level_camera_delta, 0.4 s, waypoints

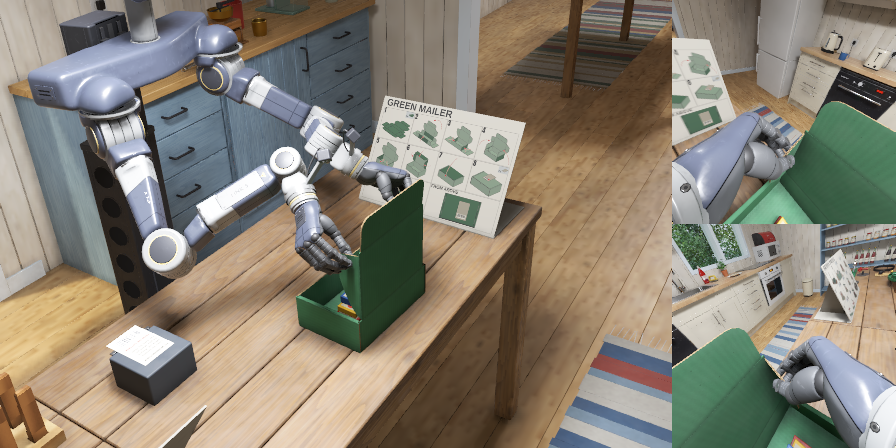R -22 751 1145, 70 67 -27, -36 0 -93, 1, tips 17 39 124, 20 57 126, 4 52 125, -12 57 121, -28 50 109. L 110 752 1321, 31 67 -67, -91 1 -42, 1, tips 17 -39 124, 22 -58 128, 5 -53 124, -13 -56 121, -27 -49 110. Base. Camera 959, -3 50 86, 100 6 0

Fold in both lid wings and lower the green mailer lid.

R489508511497495496499t497507497i500489497m500497498r499499499l500500500 L486508503496500496499t496493498i498515495m500501500r500500500l499499500 B500500500
